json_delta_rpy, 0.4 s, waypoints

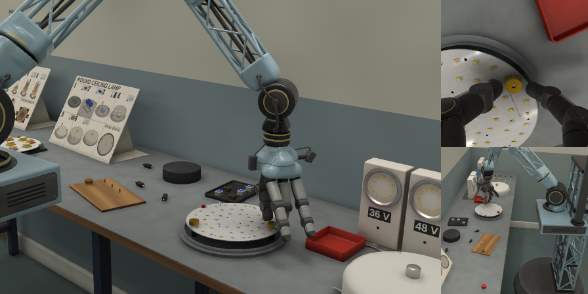R 564 -375 66, 1 0 -100, -53 -85 0, 30, tips 0 -28 176, 30 120 161, 0 25 178, -30 122 159. Camera -480 -1001 570, 77 58 -27, 61 -80 2

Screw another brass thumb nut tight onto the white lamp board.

{"arm": {"position": {"x": 2.0, "y": 0.4, "z": 0.9}, "rotation": {"roll": -0.1, "pitch": 0.1, "yaw": 47.7}, "thumb": {"thumb_x": 0.0, "thumb_y": -0.1, "thumb_z": 0.4}, "index": {"index_x": 0.0, "index_y": 5.0, "index_z": -4.0}, "middle": {"middle_x": 0.0, "middle_y": 0.0, "middle_z": 0.1}, "ring": {"ring_x": 0.0, "ring_y": 2.2, "ring_z": -2.0}}}
